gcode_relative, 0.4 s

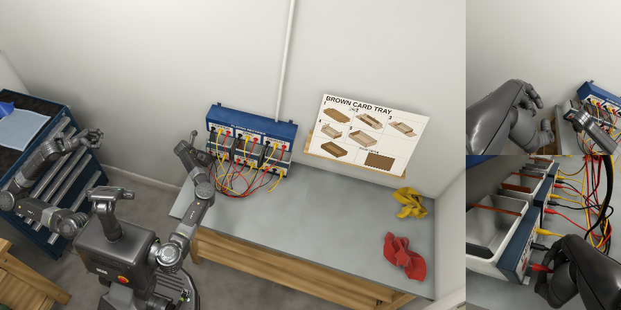R 701 -122 42, 50 7 -86, -8 -99 -12, 1, tips 18 35 107, 18 57 108, 6 45 62, -10 43 55, -22 42 50. L 422 266 372, 31 -85 -42, -94 -35 0, 10, tips 18 -29 107, 18 -64 108, 6 -43 74, -10 -41 65, -22 -39 59. Base. Camera -315 -627 1602, 56 20 -81, 32 -95 -1

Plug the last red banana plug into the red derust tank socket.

T1 G91 G1 X6.0 Y-0.2 Z0.3 A0.0 B0.0 C0.0 S0.0
T2 G91 G1 X-0.4 Y-0.1 Z0.2 A0.0 B0.0 C0.0 S9.8
